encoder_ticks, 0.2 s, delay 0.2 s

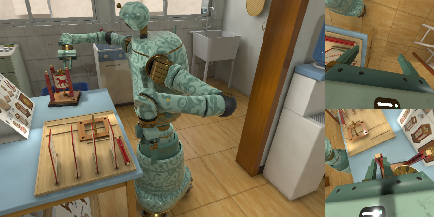R joints 98 79 -86 91 -76 90 -98, 489 -373 250, 14 68 -72, 98 -21 0, 19. L joints 119 122 -102 134 129 -123 55, 239 486 176, 1 -1 -100, 0 100 -1, 110. Torso joints 270. Base. Camera 441 1112 717, -33 -81 -48, -93 37 2
3169,2951,1073,3084,1182,3075,938,19,3405,3435,886,3571,3514,647,2677,110,270,0,0,2048

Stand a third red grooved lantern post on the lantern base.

3162,2960,1072,3083,1184,3076,925,0,3405,3435,886,3570,3514,647,2677,110,270,0,0,2048
